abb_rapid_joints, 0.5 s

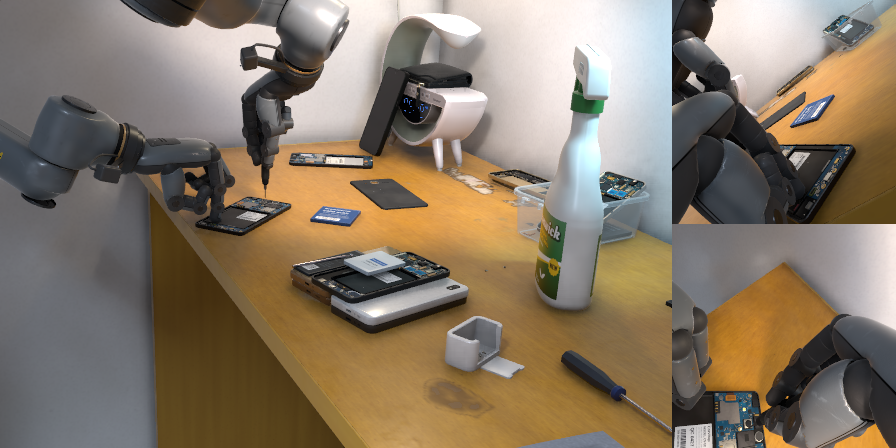R joints 32 46 -46 91 81 -56 -47, 553 -140 75, 1 0 -100, 22 98 0, 0, tips 17 38 123, 24 54 124, 6 56 125, -14 43 56. L joints 10 1 -66 65 -66 -46 97, 465 -154 16, 46 -13 -88, -85 23 -48, 0, tips 23 -44 81, 23 -38 119, 6 -44 75, -13 -40 67. Torso joints 722. Base. Camera -174 -1048 377, 65 68 -32, 73 -68 4
T_ROB_R: MoveAbsJ [31.7,45.5,-45.7,90.9,80.7,-55.9,-47.1], vmax, fine, tool0;
T_ROB_R: g_MoveTo 0.4;
T_ROB_R: Set_thumb [17.0,37.8,122.9];
T_ROB_R: Set_index [24.1,53.9,124.3];
T_ROB_R: Set_middle [5.6,55.6,124.7];
T_ROB_R: Set_ring [-13.6,43.1,56.3];
T_ROB_L: MoveAbsJ [10.4,1.2,-66.0,65.5,-66.1,-45.6,97.2], vmax, fine, tool0;
T_ROB_L: g_MoveTo 0.0;
T_ROB_L: Set_thumb [23.5,-43.8,80.7];
T_ROB_L: Set_index [22.8,-38.0,119.1];
T_ROB_L: Set_middle [5.6,-43.7,75.1];
T_ROB_L: Set_ring [-13.1,-40.5,66.6];
Set_torso [721.8];
Set_base [0.0,0.0,0.0];

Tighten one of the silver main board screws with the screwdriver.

T_ROB_R: MoveAbsJ [31.9,45.4,-45.7,90.5,80.9,-56.0,-47.2], vmax, fine, tool0;
T_ROB_R: g_MoveTo 0.0;
T_ROB_R: Set_thumb [17.9,52.5,117.6];
T_ROB_R: Set_index [24.1,49.5,122.8];
T_ROB_R: Set_middle [5.6,42.7,117.8];
T_ROB_R: Set_ring [-13.5,43.2,56.3];
T_ROB_L: MoveAbsJ [10.7,0.9,-66.1,64.0,-66.3,-45.4,97.9], vmax, fine, tool0;
T_ROB_L: Set_thumb [23.5,-43.9,79.9];
T_ROB_L: Set_index [22.8,-35.4,117.7];
T_ROB_L: Set_middle [5.6,-43.6,75.6];
T_ROB_L: Set_ring [-13.1,-40.5,66.5];
